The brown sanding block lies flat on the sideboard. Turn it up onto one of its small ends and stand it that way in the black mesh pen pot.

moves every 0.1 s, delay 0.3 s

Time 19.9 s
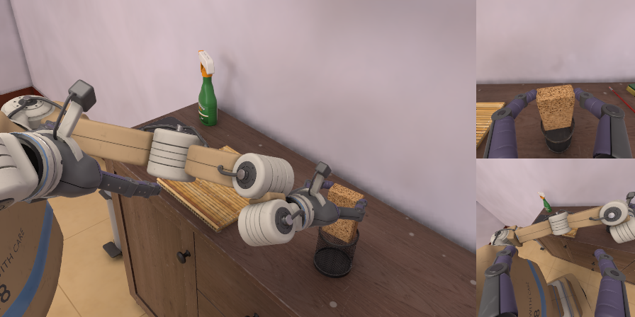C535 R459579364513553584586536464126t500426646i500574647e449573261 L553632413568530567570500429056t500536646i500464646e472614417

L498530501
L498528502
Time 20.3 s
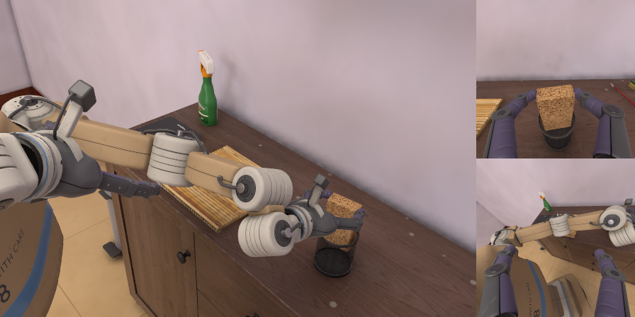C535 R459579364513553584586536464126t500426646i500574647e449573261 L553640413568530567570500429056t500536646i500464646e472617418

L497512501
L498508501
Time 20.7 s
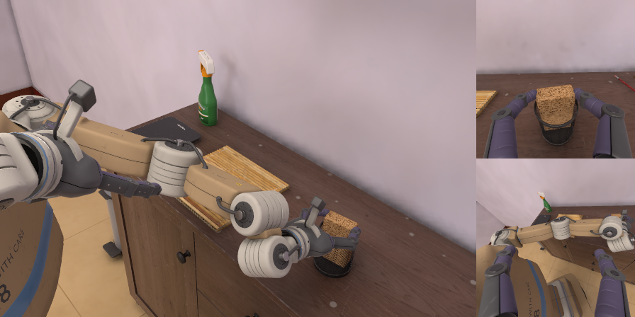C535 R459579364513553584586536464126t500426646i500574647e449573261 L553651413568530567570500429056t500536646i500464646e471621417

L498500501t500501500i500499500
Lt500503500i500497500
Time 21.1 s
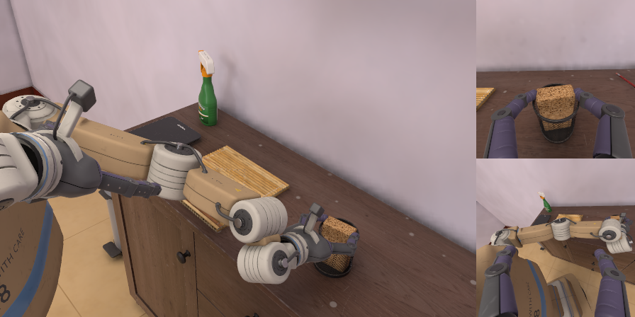C535 R459579364513553584586536464126t500426646i500574647e449573261 L553654413568530567570499429057t500537646i500463647e471623417

hold
hold
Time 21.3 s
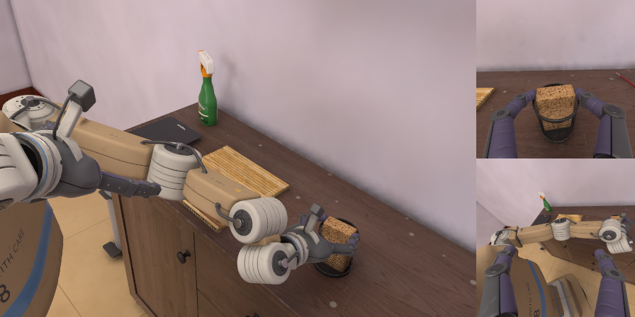C535 R459579364513553584586536464126t500426646i500574647e449573261 L553654413568530567570500429061t500539646i500461647e471622417

hold
hold
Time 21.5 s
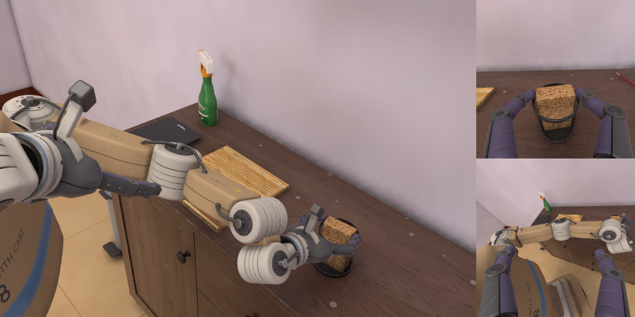C535 R459579364513553584586536464126t500426646i500574647e449573261 L553654413568530567570500429066t500541646i500459647e471622417

L498495501t500503500i500498500
L497490501t500506500i500494500
L496484500
L495478498t500505500i500495500
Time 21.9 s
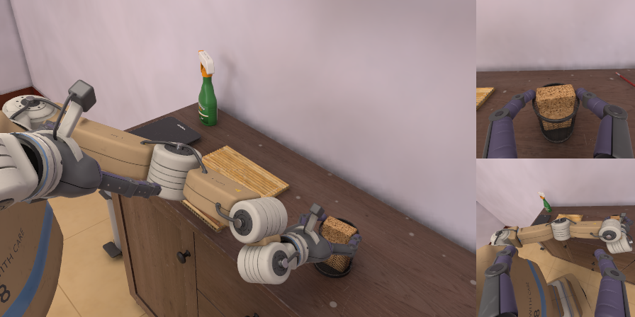C535 R459579364513553584586536464126t500426646i500574647e449573261 L553654413568530567570500429066t500542646i500459647e471623417

L493473495t500507500i500492500
L490470493
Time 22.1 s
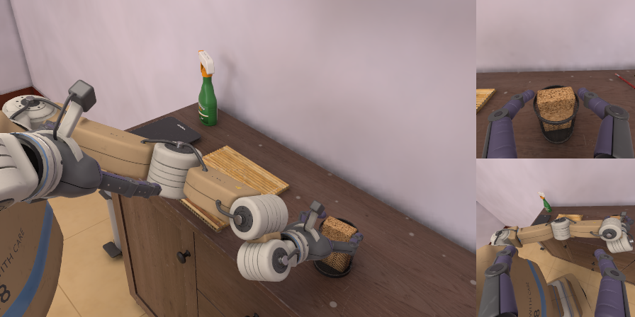C535 R459579364513553584586536464126t500426646i500574647e449573261 L553652413568530567570500429073t500545646i500456647e471622417

L487470490t500504500
L485472489e498498492
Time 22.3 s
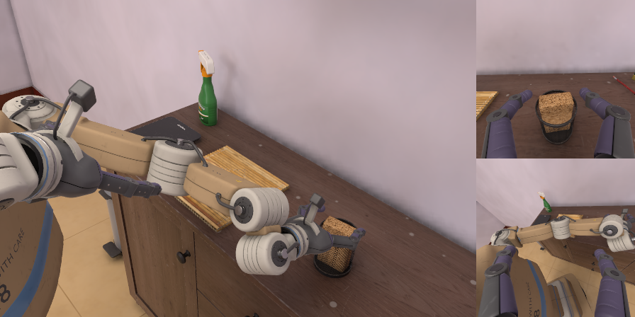C535 R459579364513553584586536464126t500426646i500574647e449573261 L552647412568530567570499429079t500548646i500453647e471621417

L486477490501499500500e499503497
L489483492e501511510
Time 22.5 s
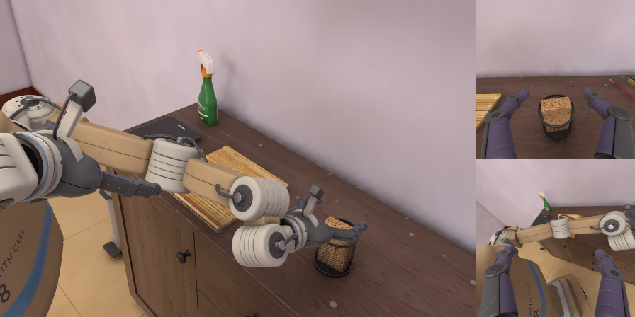C535 R459579364513553584586536464126t500426646i500574647e449573261 L550641410568531567570499429088t500553646i500448647e471619416

L492490496e502511514
hold
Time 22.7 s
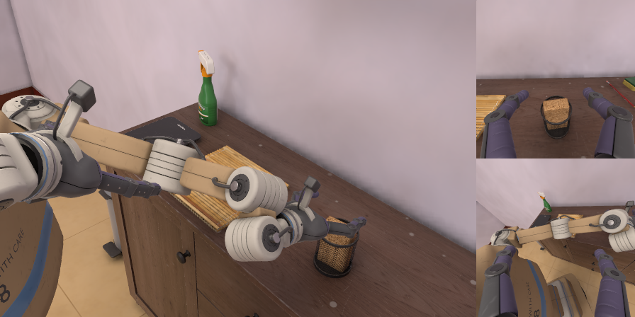C535 R459579364513553584586536464126t500426646i500574647e449573261 L548635408568531567570499429089t500553646i500447647e471619415

L498499501
L498499501500500500500
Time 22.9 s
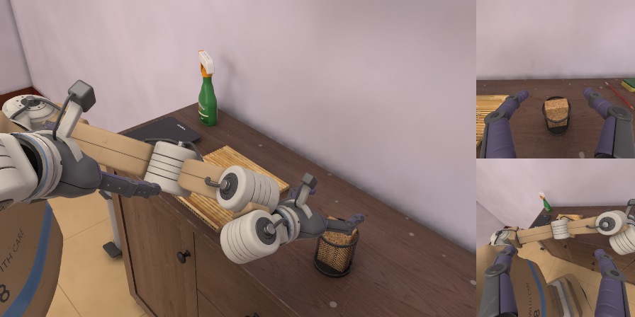C535 R459579364513553584586536464126t500426646i500574647e449573261 L546632406567531567571500429090t500553646i500447647e471621416

hold
hold
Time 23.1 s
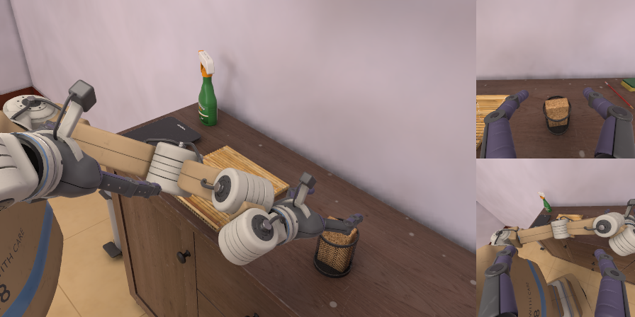C535 R459579364513553584586536464126t500426646i500574647e449573261 L545632406567530567571500429090t500553646i500447647e471623418

L499499501
hold
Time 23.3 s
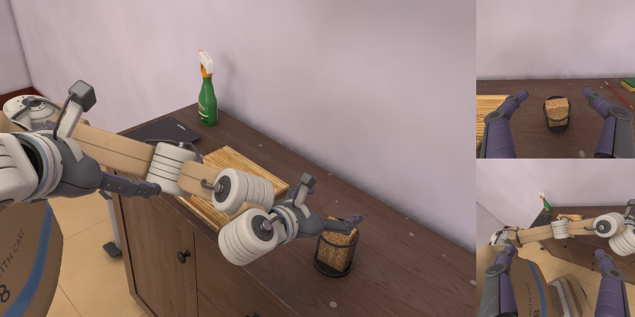C535 R459579364513553584586536464126t500426646i500574647e449573261 L545632406567530567571500429090t500553646i500447647e471623418

hold
hold
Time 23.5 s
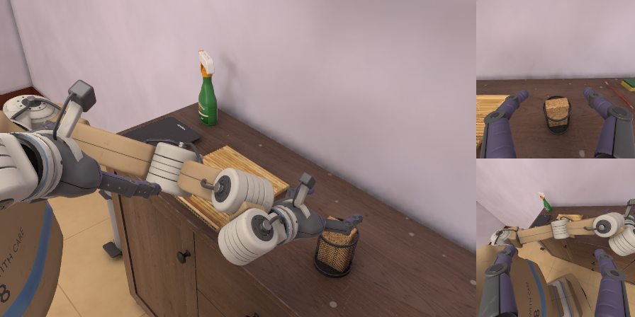C535 R459579364513553584586536464126t500426646i500574647e449573261 L545632406567530567571500429090t500553646i500447647e471623418

hold
hold
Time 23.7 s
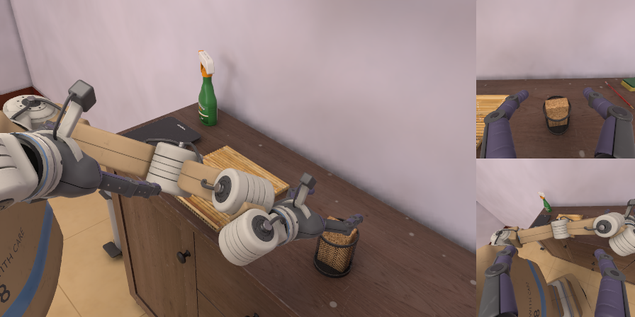C535 R459579364513553584586536464126t500426646i500574647e449573261 L546632406567530567571500429090t500553646i500447647e471623418

hold
hold
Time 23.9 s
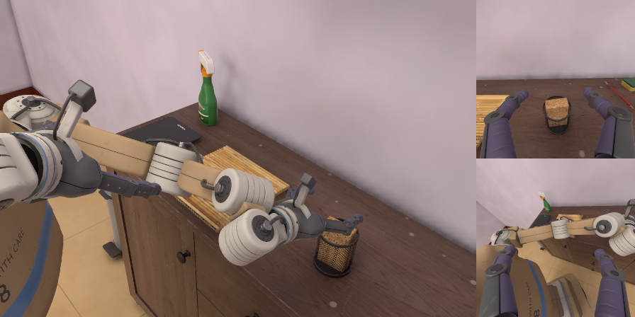C535 R459579364513553584586536464126t500426646i500574647e449573261 L546632406567530567571500429090t500553646i500447647e471623418

done
